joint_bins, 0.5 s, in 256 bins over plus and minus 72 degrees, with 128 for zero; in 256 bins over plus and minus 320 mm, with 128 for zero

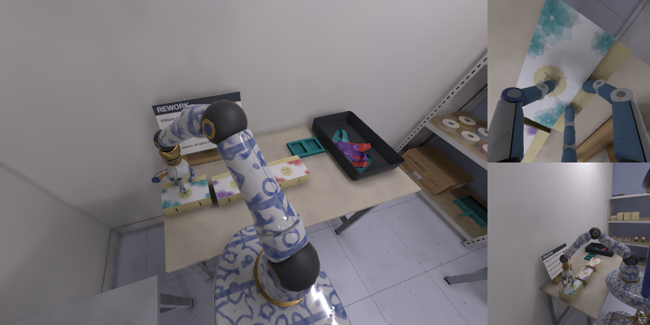R joints -14 47 22 88 -16 53 41, 496 256 85, -9 1 -100, 100 0 -9, 49, tips 0 -33 146, 28 17 146, -26 17 145. Torso joints 556. Base. Camera 12 129 774, 60 -18 -78, -29 -96 0

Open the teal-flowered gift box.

124 112 129 161 130 111 138 93 128 128 128 128 128 128 127 128 128 128 128 128 128
